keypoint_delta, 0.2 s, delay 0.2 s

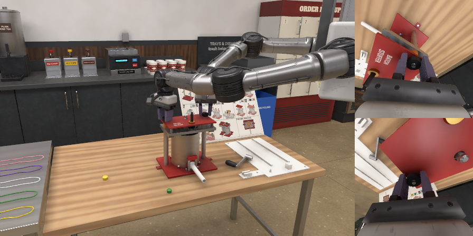R 131 382 1189, 0 100 1, -100 0 0, 30. L -49 384 1121, 0 100 0, -70 0 71, 31. Base. Camera 631, 0 33 95, 100 -1 0

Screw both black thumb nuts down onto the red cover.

R501500499513500501486500501 L501500500493500508506500491
